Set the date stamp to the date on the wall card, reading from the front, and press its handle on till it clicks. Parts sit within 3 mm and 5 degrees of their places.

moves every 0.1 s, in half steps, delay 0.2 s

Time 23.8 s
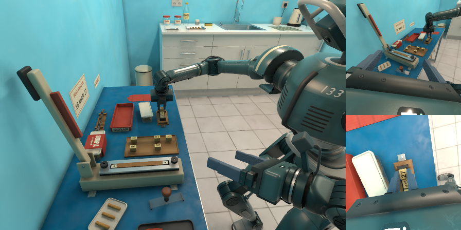C533 R486640476496594534599500512019e553586494 L530581329431524568571540558110e621613263

R501516498
hold
R500504500
hold
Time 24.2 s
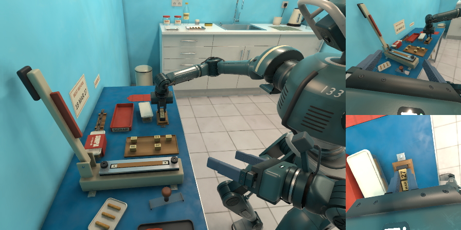C533 R486643476496594534599500512019e553587494 L530581329431524568571540558110e621613263

hold
R500504500500500500510
hold
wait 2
R499488502 L499504493497496496500
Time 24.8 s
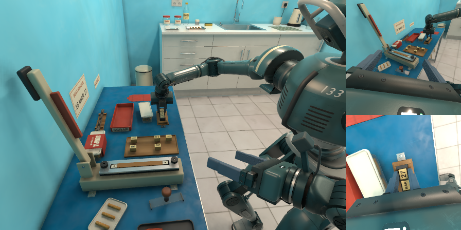C533 R486643475496594534599500512029e553587494 L530581330431524568571540558110e621613263

R499468502 L503512479492488489500
R499440497 L507524463485478478500
R499414493 L510536446479470468500
R501402482500498500500 L512542433479464461500
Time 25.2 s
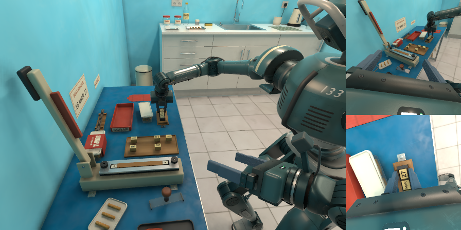C533 R486640476496594534599500512029e553586494 L530582328429528565570538560110e622612261

R502402467500494500500 L516544431480462457500
R503414445500490500531e474470485 L517542432481462455500
R503432424500486500500e468464480 L517542432487462454500
R504452406500482500500e461460471 L520542431491460451500
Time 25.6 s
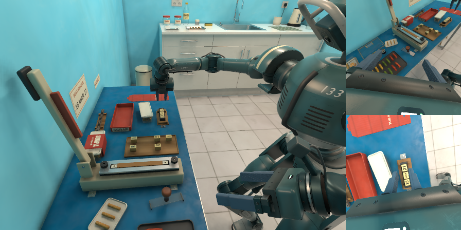C533 R487621472495594534599500514029e551581494 L532591315428555541563530572110e624601255

R506474398500480500500e461468467 L523542435495462451500
R507490394500480500500e460468461 L522538437499462453500
R508500392500480500500e458462456 L523538438500464454500
R506502391500478500500e458460452 L519530449504470461500
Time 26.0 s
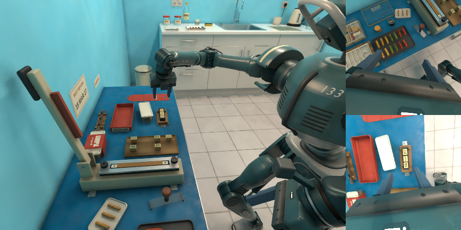C533 R488610453491594533597500526060e543574488 L537600301443580518549515586110e620594252

R508502392500478500500e459458443 L515520465504478472500e490498501
R508502392500480500500e460454436 L508512482503486483500e496496500
R507502394500480500500e463462431 L504506493
R508502392500480500500e464482425
